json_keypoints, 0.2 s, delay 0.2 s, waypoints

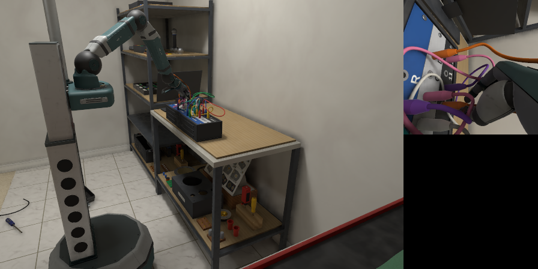R 655 240 943, 51 -21 -83, 56 81 14, 2, tips 14 35 124, 16 60 125, 6 44 70. Base. Camera -4 -1337 1339, 40 85 -35, 90 -43 0
{"arm": {"points": [593.0, 265.9, 1042.1, 648.5, 231.1, 941.0, 661.0, 249.1, 944.0], "thumb": [13.6, 34.6, 124.4], "index": [15.8, 59.7, 125.1], "middle": [6.0, 43.8, 69.9]}, "base": [0.0, 0.0, 0.000]}

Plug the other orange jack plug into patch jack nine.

{"arm": {"points": [594.0, 263.9, 1043.3, 648.4, 227.1, 942.0, 663.3, 248.5, 945.6], "thumb": [14.6, 30.6, 124.4], "index": [14.8, 63.7, 125.1], "middle": [6.0, 43.7, 71.4]}}
